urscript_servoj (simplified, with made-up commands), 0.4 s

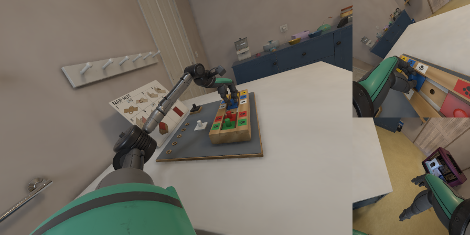R joints 144 27 -63 101 -92 114 -109, 475 -43 259, 0 0 -100, 100 0 0, 96, tips 15 -12 123, 21 106 124, 4 106 125, -13 107 122, -28 104 102. L joints 103 88 -58 77 83 -67 2, 582 623 68, 11 4 -99, -96 -24 -12, 9, tips 15 -33 124, 24 -57 125, 6 -58 126, -10 -43 56, -22 -42 51. Torso joints 62. Base. Head 72 11. Camera 217 89 291, 20 93 -30, 87 -31 -38
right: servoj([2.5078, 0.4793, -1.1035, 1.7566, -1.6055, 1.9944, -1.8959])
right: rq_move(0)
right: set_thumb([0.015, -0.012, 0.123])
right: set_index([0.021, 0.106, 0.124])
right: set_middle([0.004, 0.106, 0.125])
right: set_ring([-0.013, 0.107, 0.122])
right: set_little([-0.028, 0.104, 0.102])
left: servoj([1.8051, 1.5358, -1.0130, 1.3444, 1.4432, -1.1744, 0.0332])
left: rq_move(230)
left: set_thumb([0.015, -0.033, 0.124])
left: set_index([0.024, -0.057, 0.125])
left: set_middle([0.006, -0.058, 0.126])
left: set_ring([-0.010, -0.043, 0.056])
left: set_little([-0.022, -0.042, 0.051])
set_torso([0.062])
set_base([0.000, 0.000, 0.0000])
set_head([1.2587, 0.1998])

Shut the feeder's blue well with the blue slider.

right: servoj([2.5080, 0.4796, -1.1031, 1.7569, -1.6046, 1.9949, -1.8956])
left: servoj([1.8757, 1.3165, -0.9666, 0.9884, 1.3592, -1.2017, -0.1569])
left: rq_move(255)
left: set_thumb([0.017, -0.047, 0.120])
left: set_index([0.022, -0.049, 0.122])
left: set_middle([0.006, -0.052, 0.123])
left: set_little([-0.021, -0.042, 0.051])
set_base([0.000, 0.000, -0.0003])
